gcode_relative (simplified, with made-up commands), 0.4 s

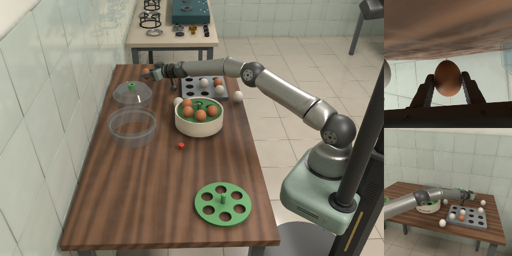R 971 -10 52, 93 10 -34, -11 99 0, 43. Base. Camera -156 1086 872, 49 -64 -60, -79 -61 0

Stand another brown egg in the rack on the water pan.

G91 G1 X-53.3 Y14.6 Z23.0 A-0.1 B-0.1 C12.4 S41.5
